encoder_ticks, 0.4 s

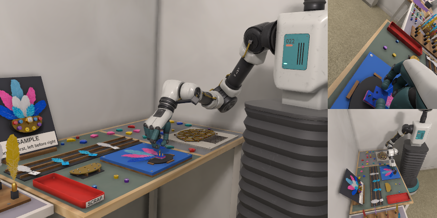R joints -14 40 129 38 -66 4, 378 -288 55, 2 3 -100, 93 36 3, 9, tips 17 30 107, 19 62 109, 7 45 62, -10 43 56, -22 42 51. Torso joints 356. Base. Camera 1001 610 391, -57 -80 -18, -82 57 4
1887,2499,3513,2483,1296,2091,9,17,30,107,19,62,109,7,45,62,-10,43,56,-22,42,51,356,0,0,2048

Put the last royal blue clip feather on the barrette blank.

1895,2466,3502,2458,1273,2118,0,17,35,104,20,54,105,7,45,62,-11,42,56,-22,42,51,356,0,0,2048
